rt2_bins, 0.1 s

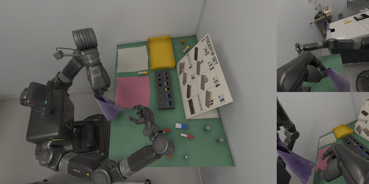R 562 -123 211, -78 46 -42, 51 86 0, 18, tips 15 23 124, 15 70 125, 6 43 74, -10 40 66, -21 39 60. L 449 -44 350, -23 -5 -97, -21 98 0, 0, tips 14 -40 125, 18 -52 126, 6 -45 63, -10 -43 56, -22 -42 51. Base. Camera 641 -347 846, -4 46 -89, 97 -20 -14

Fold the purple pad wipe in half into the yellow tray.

0 128 128 129 128 128 128 206 128 128 128 128 128 128 128 128 128 128 128 128 128 128 128 128 128 130 128 126 128 254 128 128 128 128 128 128 128 128 128 128 128 128 128 128 128 128 128 128
